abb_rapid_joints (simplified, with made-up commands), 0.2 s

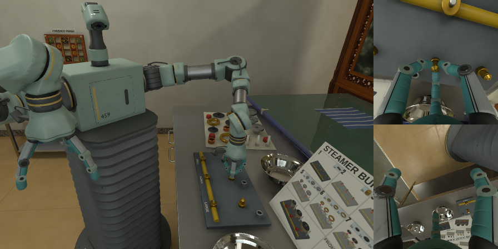R joints 108 56 -75 122 -119 140 108, 367 -264 317, 0 0 -100, 0 100 0, 142, tips 0 -82 147, 71 41 147, -71 41 147. L joints 105 49 -129 107 -108 72 -143, 464 301 52, 0 0 -100, -100 -5 0, 13, tips 0 13 147, 14 -8 146, -13 -7 146. Torso joints 352. Base. Camera 853 -349 641, -64 62 -45, 69 72 2
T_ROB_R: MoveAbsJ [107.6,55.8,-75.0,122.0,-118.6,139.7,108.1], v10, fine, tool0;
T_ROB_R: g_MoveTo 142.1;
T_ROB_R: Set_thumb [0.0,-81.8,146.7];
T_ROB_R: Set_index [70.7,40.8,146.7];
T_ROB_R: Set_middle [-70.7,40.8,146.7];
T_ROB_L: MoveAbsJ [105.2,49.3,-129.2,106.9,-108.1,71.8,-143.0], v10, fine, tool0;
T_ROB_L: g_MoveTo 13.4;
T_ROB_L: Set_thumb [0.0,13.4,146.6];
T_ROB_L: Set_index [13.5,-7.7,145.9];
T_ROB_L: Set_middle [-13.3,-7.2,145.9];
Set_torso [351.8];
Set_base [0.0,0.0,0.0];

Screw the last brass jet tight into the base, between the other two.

T_ROB_L: MoveAbsJ [104.9,49.5,-128.9,106.9,-108.0,71.4,-143.0], v10, fine, tool0;
T_ROB_L: g_MoveTo 18.2;
T_ROB_L: Set_thumb [0.0,16.5,146.6];
T_ROB_L: Set_index [16.5,-9.7,145.9];
T_ROB_L: Set_middle [-15.3,-9.2,145.9];
Set_base [0.1,-0.2,0.0];
